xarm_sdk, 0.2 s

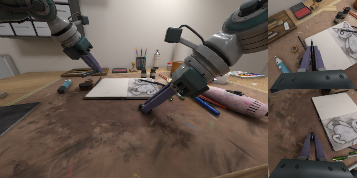R 367 142 15, -16 62 -77, 97 25 0, 14. L 404 407 78, 62 16 -77, 25 -97 1, 13. Head 35 24. Camera 175 53 159, 75 53 -41, 58 -82 0
right.set_servo_cartesian([367.5, 141.9, 14.7, 179.9, -40.0, 104.6])
right.set_gripper_position(144)
left.set_servo_cartesian([404.4, 407.4, 77.6, 179.6, -39.8, 14.7])
left.set_gripper_position(140)
head.move(35.2, 24.1)

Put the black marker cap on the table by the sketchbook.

right.set_servo_cartesian([367.4, 141.6, 14.7, 179.9, -40.0, 104.6])
right.set_gripper_position(2)
left.set_servo_cartesian([416.1, 438.5, 72.6, 179.8, -40.2, 25.1])
left.set_gripper_position(0)
head.move(35.2, 24.2)
